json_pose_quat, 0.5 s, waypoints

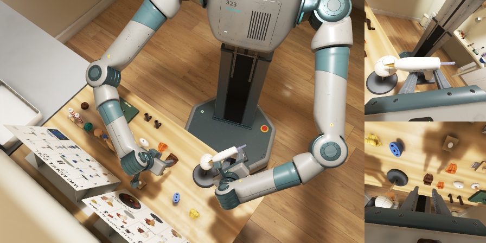R 518 -185 120, -48 18 -86, -30 -95 -4, 46. L 433 75 173, -82 -8 -57, -48 64 60, 48. Base. Camera 978 92 1423, -44 -18 -88, -32 95 -3
{"right": {"position": [0.518, -0.185, 0.120], "rotation": [0.059, -0.954, 0.139, 0.258], "gripper": 0.046}, "left": {"position": [0.433, 0.075, 0.173], "rotation": [0.433, 0.390, -0.796, -0.162], "gripper": 0.048}, "base": [0.000, 0.000, 0.000]}

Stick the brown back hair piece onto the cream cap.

{"right": {"position": [0.505, -0.192, 0.065], "rotation": [0.055, -0.935, 0.165, 0.307]}, "left": {"position": [0.433, 0.075, 0.171], "rotation": [0.434, 0.390, -0.796, -0.162], "gripper": 0.047}}
